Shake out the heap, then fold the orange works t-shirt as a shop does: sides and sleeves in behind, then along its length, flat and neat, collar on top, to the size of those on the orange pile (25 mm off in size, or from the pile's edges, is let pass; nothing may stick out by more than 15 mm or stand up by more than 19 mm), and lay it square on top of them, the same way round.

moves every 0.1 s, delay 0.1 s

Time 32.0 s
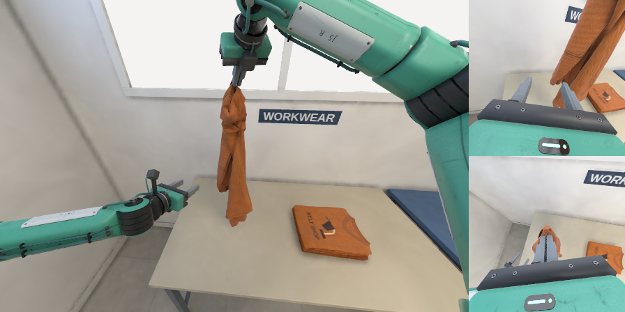C533 R499518377482577562596500528002e589513315 L456605360535531589593500463055e349577278 E498533

L543505507512494496493
L543503505513493496500e544539535
L541501503513493496497e545534531
L532499501511495497500
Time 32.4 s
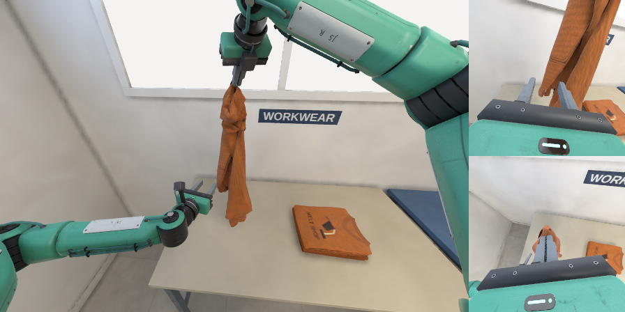C533 R499518377482577562596500528002e589513314 L473607363527513595596500472045e365593294 E498533

L522498500507496498500
L511498499504498499500
hold
hold
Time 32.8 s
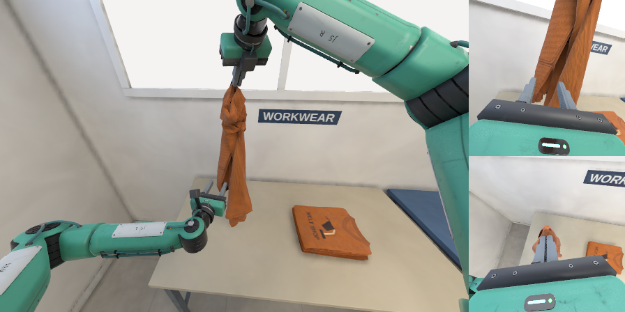C533 R499518377482577562596500528002e588513314 L481607363523503597597500477045e376602300 E498533

hold
hold
hold
L503495503500497500500
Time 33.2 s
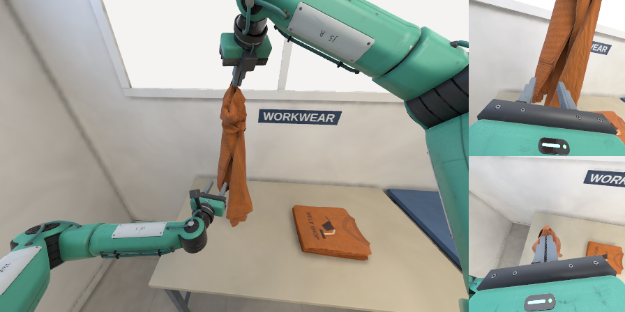C533 R499518377482577562596500528002e589513315 L481607363523503597597500477045e377602300 E498533

L505491507500494500500
L507487511500491500500
L507487515500489500500e527500519
L505488518500490500500e525498517
